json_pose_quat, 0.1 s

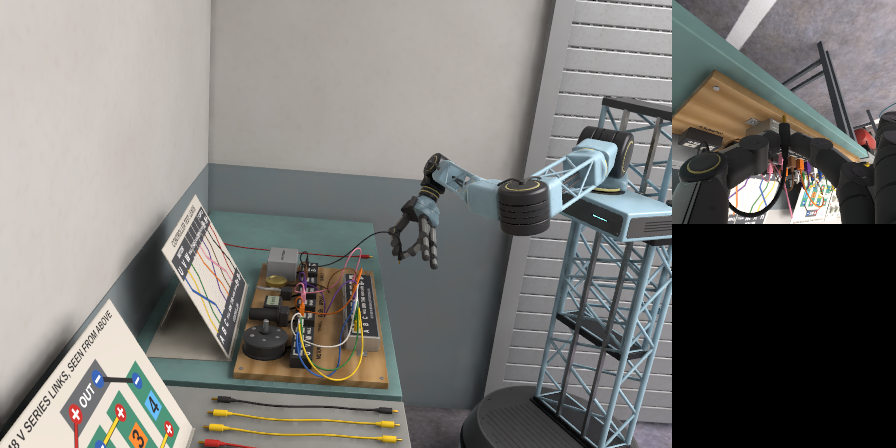R 595 -160 937, 54 28 -79, -40 91 5, 6, tips 0 -15 175, 30 104 173, 0 14 178, -30 105 172. Base. Camera 1511 1387 1612, -39 -86 -32, -92 38 8
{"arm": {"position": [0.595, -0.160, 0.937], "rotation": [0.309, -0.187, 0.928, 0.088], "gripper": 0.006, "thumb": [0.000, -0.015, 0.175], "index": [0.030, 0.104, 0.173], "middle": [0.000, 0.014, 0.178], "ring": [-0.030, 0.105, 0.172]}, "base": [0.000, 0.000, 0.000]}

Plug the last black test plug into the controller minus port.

{"arm": {"position": [0.650, -0.149, 0.965], "rotation": [0.312, -0.245, 0.910, 0.116], "gripper": 0.000, "thumb": [0.000, 0.007, 0.165], "index": [0.030, 0.108, 0.170], "middle": [0.000, -0.019, 0.159], "ring": [-0.030, 0.108, 0.170]}}
